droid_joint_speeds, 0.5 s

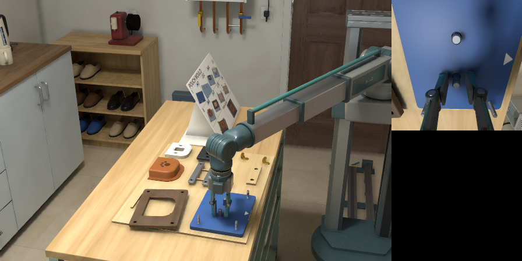R joints 34 87 233 210 -1 -87 -34, 796 -505 41, -1 -1 -100, -1 100 -1, 28. Torso joints 676. Base. Camera 2163 -218 996, -87 -23 -43, -25 97 -2

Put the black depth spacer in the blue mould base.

[0.09, 0.09, -0.038, -0.038, 0.00, -0.08, -0.08, 0.57, 0.000, 0.000, 0.000, 0.000]
